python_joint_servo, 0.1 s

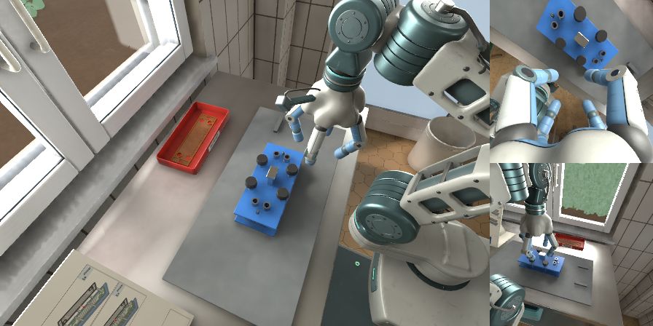R joints -8 19 -28 109 0 99 82, 407 -13 1136, 1 0 -100, -6 -100 0, 70, tips 0 -44 158, 44 0 157, 0 45 157, -44 0 157. Torso joints 557. Base. Camera 380 379 1570, 27 -52 -81, -89 -45 -2
arm.servo_j([-0.143, 0.337, -0.496, 1.907, 0.005, 1.720, 1.435])
arm.gripper.move(0.070)
arm.move_thumb(0.000, -0.044, 0.158)
arm.move_index(0.044, 0.000, 0.157)
arm.move_middle(0.000, 0.045, 0.157)
arm.move_ring(-0.044, 0.000, 0.157)
torso.move(0.557)
base.move(0.000, 0.000, 0.000)

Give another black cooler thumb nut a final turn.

arm.servo_j([-0.141, 0.340, -0.498, 1.880, -0.002, 1.759, 1.436])
arm.move_thumb(0.000, -0.045, 0.158)
arm.move_index(0.045, 0.000, 0.158)
arm.move_middle(0.000, 0.044, 0.158)
